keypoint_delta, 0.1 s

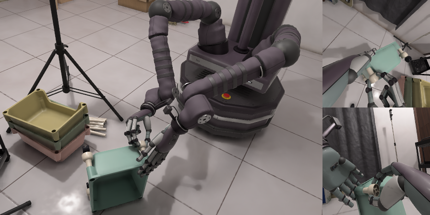R 3 716 648, 12 49 -86, -77 -51 -40, 26, tips 14 22 139, 23 63 139, 6 63 139, -9 37 57, -23 36 52. L 1 687 654, -71 49 51, 9 -65 75, 34, tips 62 -118 82, 28 -162 107, 5 -173 113, -18 -164 108, -41 -136 96. Camera 1024, 7 63 77, 99 -11 0

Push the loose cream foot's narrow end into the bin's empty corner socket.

R506504487494490495517505506t504536487i498484495m499484494r500500500l500499501 L490503516499504491501486516t500500500i498507508m499504505r500507508l500500500
